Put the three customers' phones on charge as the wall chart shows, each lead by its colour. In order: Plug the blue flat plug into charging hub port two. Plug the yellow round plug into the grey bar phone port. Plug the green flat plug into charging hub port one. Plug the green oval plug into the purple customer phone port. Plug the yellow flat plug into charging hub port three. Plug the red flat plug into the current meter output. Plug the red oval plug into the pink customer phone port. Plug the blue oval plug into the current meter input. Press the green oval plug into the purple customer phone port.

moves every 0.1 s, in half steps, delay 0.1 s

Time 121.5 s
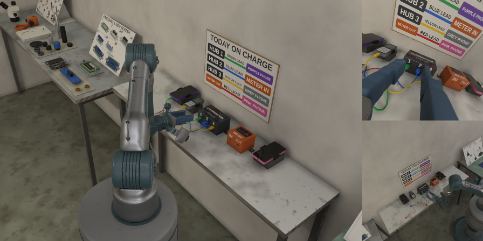C536 R512762621576526560564490424040e464654558

R426534535493494508500
R434538530495494507500
R443536525497494508500
R457530518497496506500
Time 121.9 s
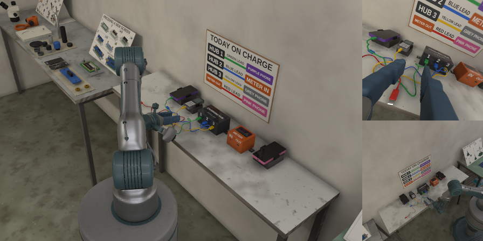C536 R498771628572532562567490427040e455659560

R473518512497496504500
R486510503
hold
hold
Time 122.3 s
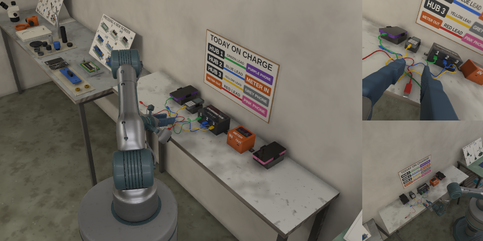C536 R494774629570534563569490428040e453661561

hold
hold
R497502499
R496512500500502500488
R492522502500504500500
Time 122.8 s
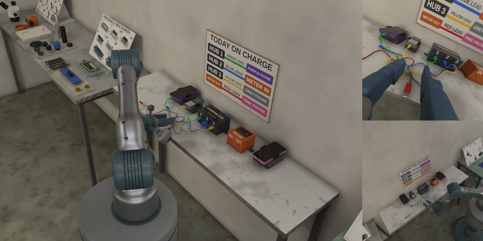C536 R494775630570534562568490428040e452662562

R490528503500504500483
R492528502
R495526498
R496516497
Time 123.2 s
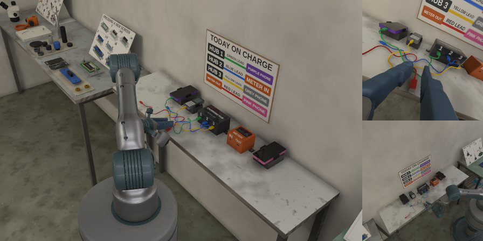C536 R492781630572534561567490426023e451668564

R498508496500500500500
hold
R499498498
hold
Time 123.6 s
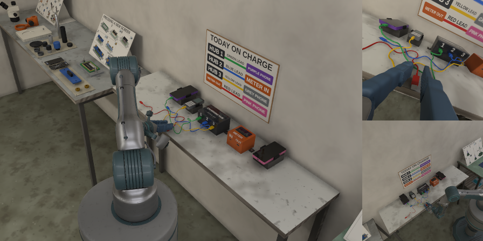C536 R492783630572534561567490426023e450670565

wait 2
R498500496502504499500
R496502497502508499500
R496502497
R498500496
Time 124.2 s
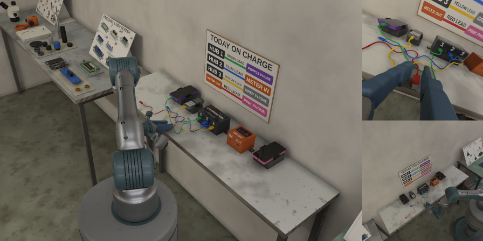C536 R492784630574534559564491424023e449671565

R501500497
R501502497
R499502498
R499500498
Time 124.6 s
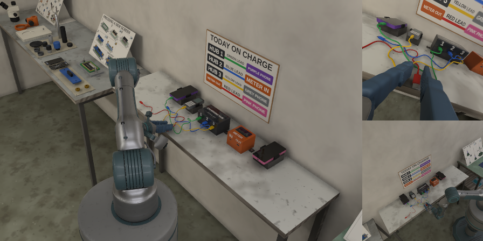C536 R492785630574534558564490424023e449672565

R499500498
R499500498
R499500498
R498502496
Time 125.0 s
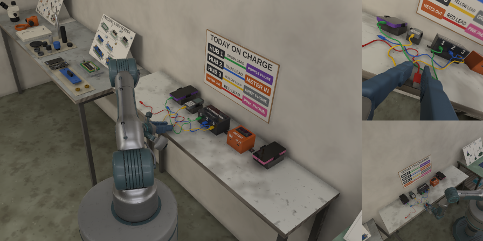C536 R492785630574534558564490424023e449673566

hold
R499496498
hold
hold
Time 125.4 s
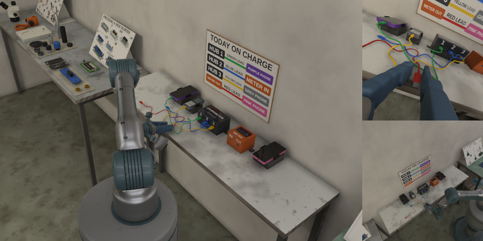C536 R492785630574534558564491424023e449673566

hold
hold
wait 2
R500498500500500500495
R502498504500500500492
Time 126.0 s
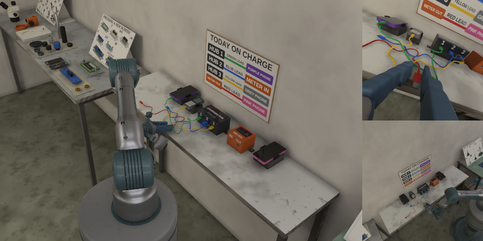C536 R492785630574534558564490424023e449673566

R502500504
R500502500
hold
hold
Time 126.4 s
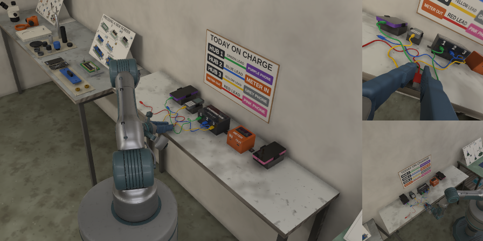C536 R492786631574534558564490424016e450673566

R499500498500500500492
hold
hold
hold
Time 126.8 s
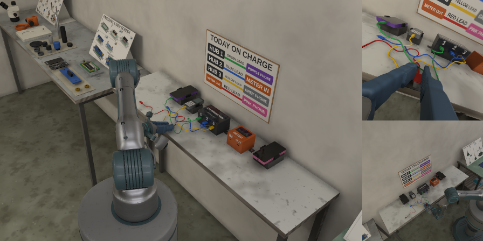C536 R492786632574534558564491424015e450673566

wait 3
R498494496
R500486496
R498468496
R499454498
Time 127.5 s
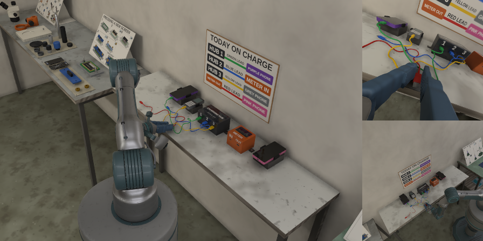C536 R492784631574534558564490424015e450671565

R499450498
R501456497
R499472498
hold
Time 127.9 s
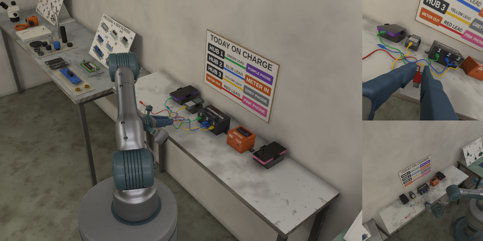C536 R492775631574534558564490424015e450663562

hold
hold
hold
R503496489500498500500
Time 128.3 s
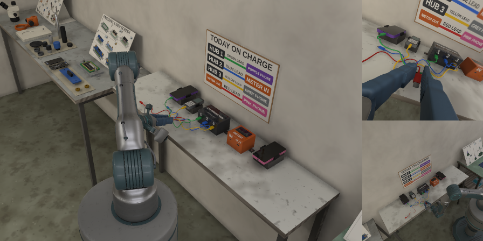C536 R492775631574534558564490424015e450664562

R509496482500496500500
R518496470500492500500
R524498460500488500500
R531500447500486500500
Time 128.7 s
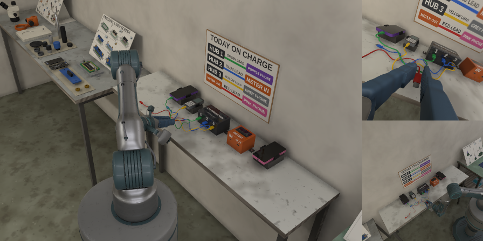C536 R496775626570534562569490428015e454661561

R537500442500486500500
R541498440502488499500
R543500439501492497500
R547500439
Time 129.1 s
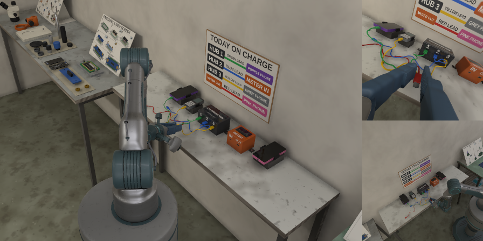C536 R505775614564534569575490435015e464659561

R551502442500502500500
R551502442500504500500
R551502442500506500500
R553502443500506500500
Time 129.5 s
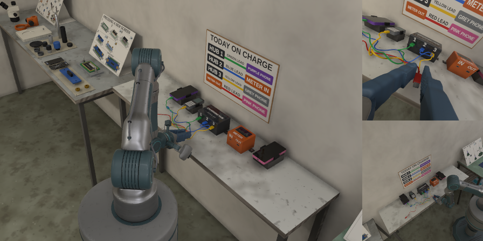C536 R517776602565534568574490433015e475660561

R553502443500506500500
R553502443499506498500
R552502443501506497500
R544506450502506499500
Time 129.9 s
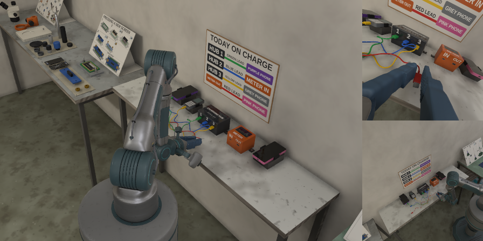C536 R529777591568534565571490431015e488662560

R535512459500506500500
R524518472
R514520484
R506516490
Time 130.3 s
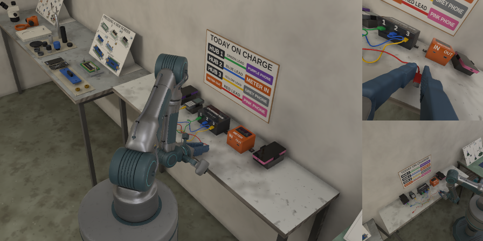C536 R535781585570534563570490429015e495667560

R502510495
hold
R499500498
hold
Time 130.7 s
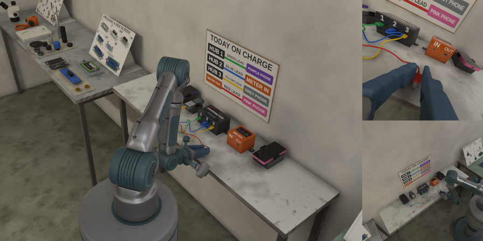C536 R535783584570534563569490429015e496669561

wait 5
R499500498
hold
R498502496
R498502496
R499502498
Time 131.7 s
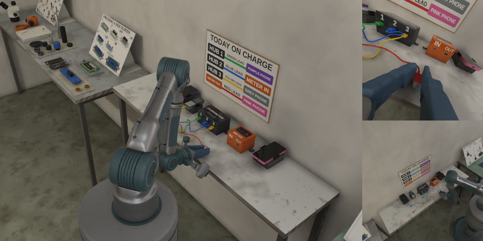C536 R535784584570534563569490429015e496670561

R499502498
R499502498
R499502498
hold
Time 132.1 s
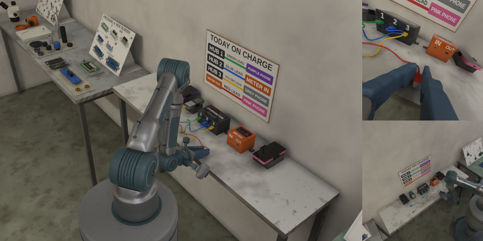C536 R535785585570534563569490429015e496671562

R498502496
R498502496
R499502498
R501502497
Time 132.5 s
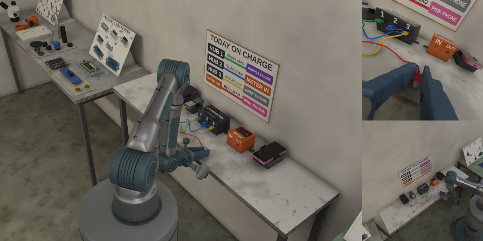C536 R535786584570534563569490429015e496672562

R499498498
hold
hold
hold
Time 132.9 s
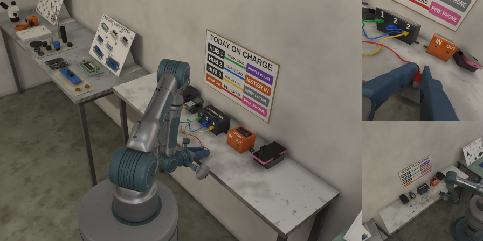C536 R535786584570534563569490429015e496672562

hold
hold
R501498497500500500519
hold
R501496497
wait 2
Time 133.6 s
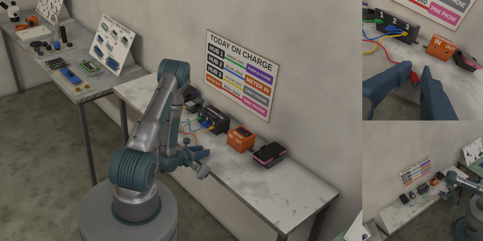C536 R536785584570534563569490429032e497671561

hold
hold
R499502498
R500500496
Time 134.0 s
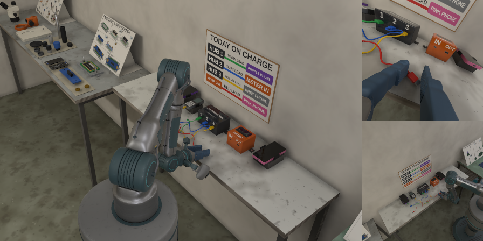C536 R536785584570534563569490429032e497671561

R502488495
R502472495
R499454494
R500442496
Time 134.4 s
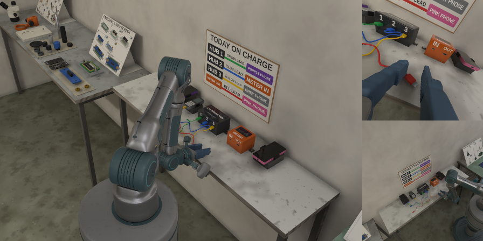C536 R536780583570534563569490429034e497666559

R499454498
R499478498
hold
hold
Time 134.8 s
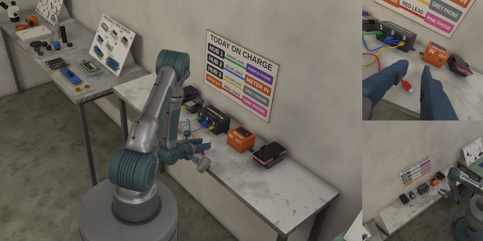C536 R536775583570534563569490429034e496659556

hold
R499498498502504499506
R499498498502512499500
R498498496500522500500
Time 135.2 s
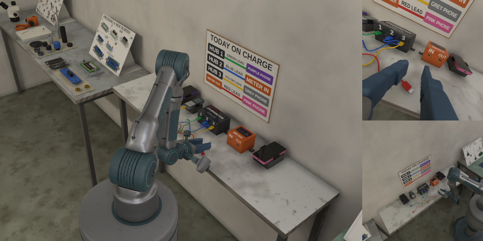C536 R536775584572534561567490426040e494660557

R498496496500528500500
R498496496500534500500
R498498496500538500500
R495498496500538500500
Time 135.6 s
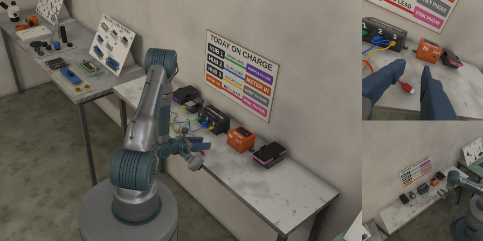C536 R536775583584534542547490412040e482659560

R495498496500538500500
R495498496500538500500
R495498496500538500500
R494498497500536500500
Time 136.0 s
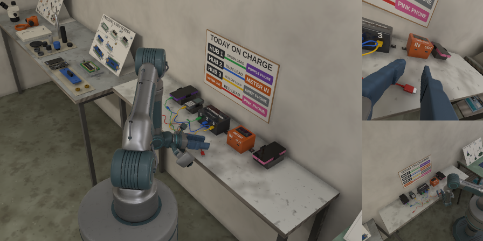C536 R535775583593534517521490403040e474659561

R493498495500536500500
R493498495500538500500
R495498494500538500500
R494498497500536500500
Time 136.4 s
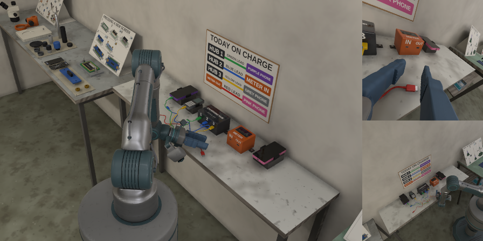C536 R534775582593534487490490401040e472662563

R494498497500536500500
R491498496502536499500
R491498496502538499500
R491498496500538500500
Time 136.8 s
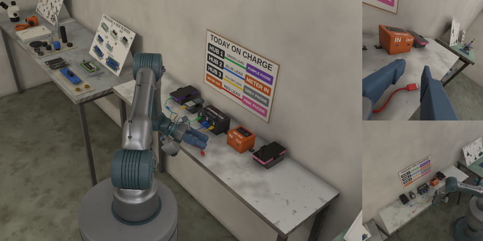C536 R532775582587534465466491406040e473667565

R492498497500536500500
R491498496500536500500
R489498497500536500500
R490498498500536500500
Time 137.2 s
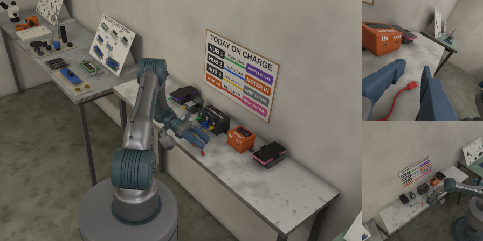C536 R531776582574534442442490419040e477674567

R490498498500536500500
R490498498500536500500
R490498498500536500500
R488498499502536499500
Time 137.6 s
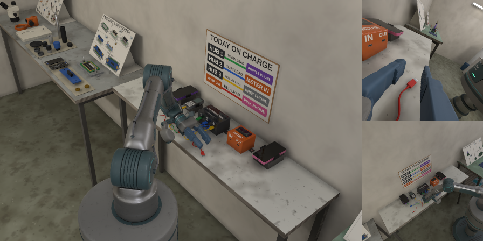C536 R529776582556535424422490438040e483682569

R490498498500532500500
R492498497500522500500
R494498497500514500500
R496498497499508498500
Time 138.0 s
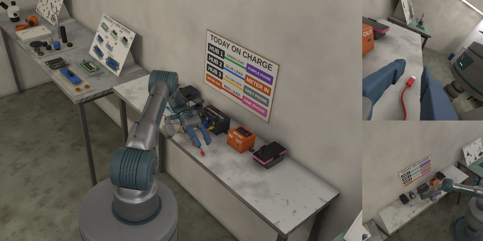C536 R527776582540535415412490454040e487687569

hold
hold
hold
R500498496503504501488
R500502496504508503500
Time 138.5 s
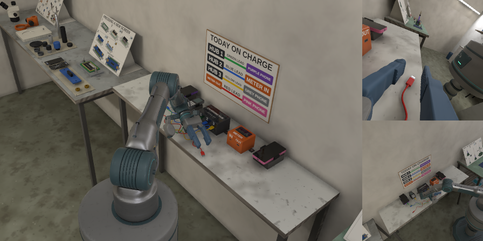C536 R527776582540534415411490455040e488689569

R502508495506516503500
R502512495507524505500
R503514494510528506500
R504518495510526506495
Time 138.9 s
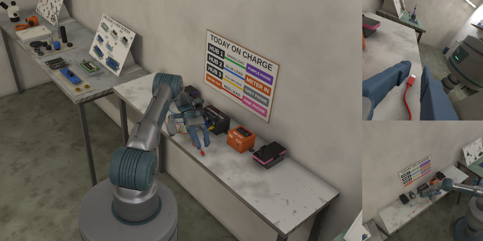C536 R528778582526539412406489467028e493691568

R505518497506518503500
R504518498504512503500
R501514497
R501508497
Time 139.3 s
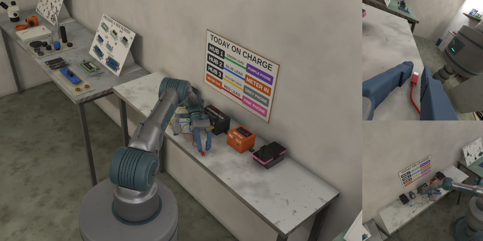C536 R529783582514544411403487479023e497696568

hold
hold
hold
hold
R501500497500502500500
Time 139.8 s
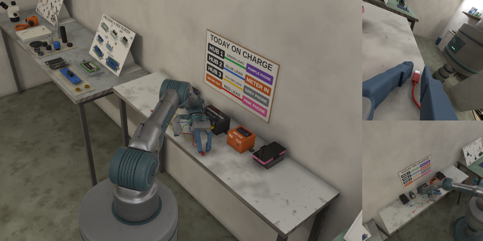C536 R529784582514544411403487479023e497697568

R501502497499504498500
R500502496
R498500496
R498500496
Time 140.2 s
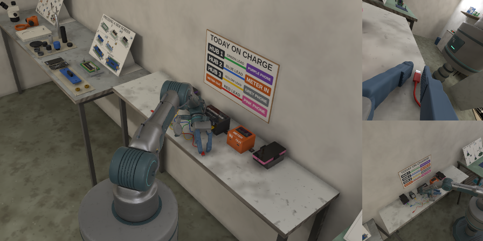C536 R529785581512543411403488481023e498698568

R499502498
R499502498
R498502496
R498502496
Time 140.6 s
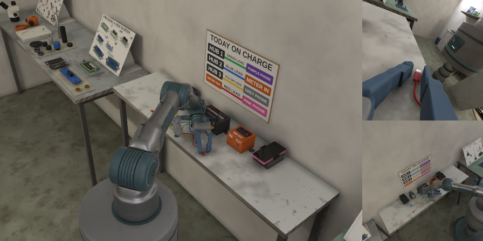C536 R529785582512543411403488481023e498699568

hold
R498498496
hold
hold
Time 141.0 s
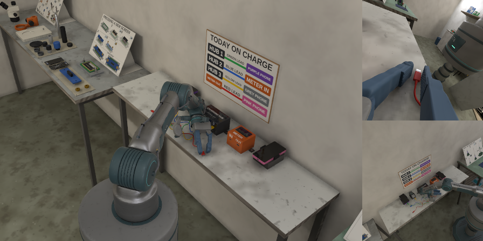C536 R529786581513543411403488481023e498699568

hold
hold
hold
R499498498501500502495
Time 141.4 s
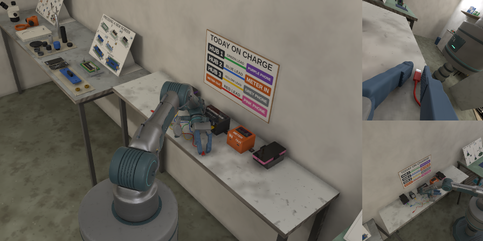C536 R529786581513543411403488480023e498699568

R503496496
R504498495500500500492
R502500495
R498502496
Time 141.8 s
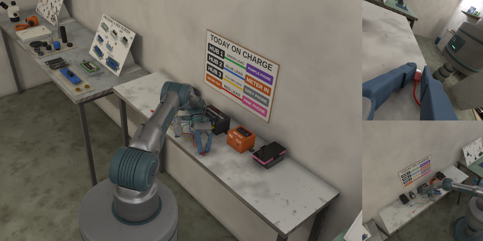C536 R530786581512543411403488481015e498699568

R498502496502500499492
hold
hold
hold
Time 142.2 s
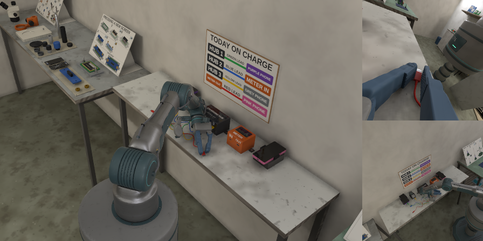C536 R530786581513544411403488480014e498699568

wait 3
R498494496
R498486496
R498468496
R499452498
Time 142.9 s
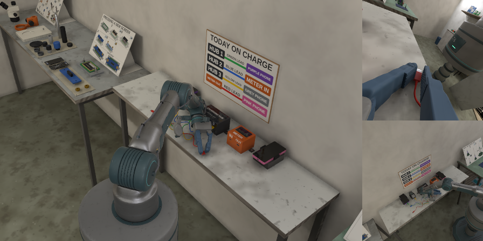C536 R530784581513544411403488480014e498696567

R499448498
R498456496
R498474496498500501500
R499488498
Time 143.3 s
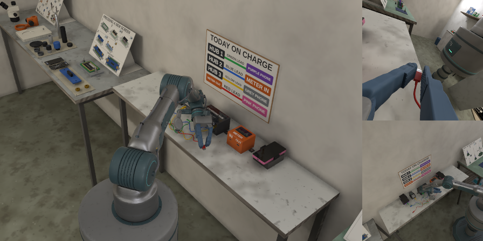C536 R530775581513544411403488480014e498689566

hold
hold
hold
hold
B501497500
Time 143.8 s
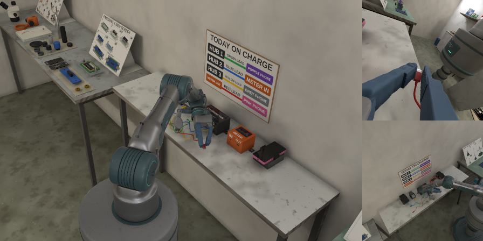C536 R530775581512543411403488480014e498690566

B503489500
B506477500
B510465500
B513455500
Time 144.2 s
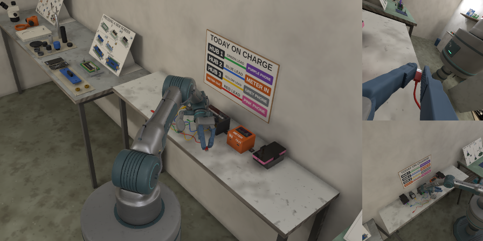C536 R535775574513543411403488480014e504689559

B515448500
B516442500
B517439500
R498498496 B517438500
